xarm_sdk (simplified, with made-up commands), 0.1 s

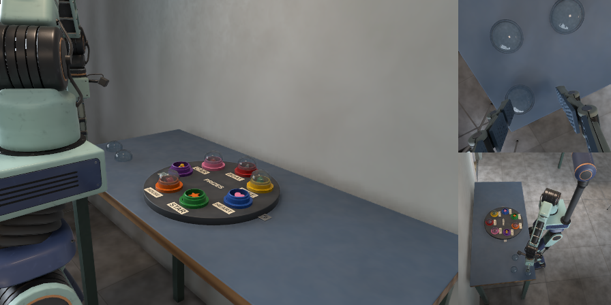R 271 445 73, 0 0 -100, -24 -97 0, 68. Base. Camera -154 -673 412, 66 68 -33, 73 -69 4
arm.set_servo_cartesian([270.8, 444.9, 73.5, 179.9, 0.1, -13.9])
arm.set_gripper_position(419)
base.move(0.0, 0.0, 0.0)

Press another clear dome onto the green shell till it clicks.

arm.set_servo_cartesian([268.9, 470.9, 67.5, 180.2, -0.1, -13.5])
base.move(0.0, 0.1, 0.0)
